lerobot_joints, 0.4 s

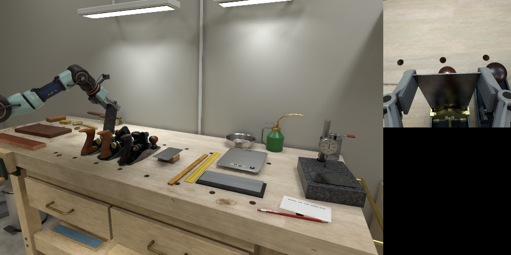R joints 27 1 117 19 -75 157, 462 -149 188, 73 -1 -69, -2 -100 -1, 72. Torso joints 531. Base. Camera -384 -1001 391, 87 42 -26, 44 -90 1
{"j1.pos": 26.7, "j2.pos": 1.0, "j3.pos": 116.8, "j4.pos": 19.3, "j5.pos": -75.3, "j6.pos": 156.7, "grip.pos": 75, "t1.pos": 530.8, "forward.pos": 0.0, "left.pos": 0.0, "turn_left.pos": 0.0}

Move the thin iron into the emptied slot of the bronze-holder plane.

{"j1.pos": 27.5, "j2.pos": -2.1, "j3.pos": 113.5, "j4.pos": 20.5, "j5.pos": -69.5, "j6.pos": 153.7, "grip.pos": 63, "t1.pos": 530.9, "forward.pos": 0.0, "left.pos": -0.1, "turn_left.pos": 0.0}
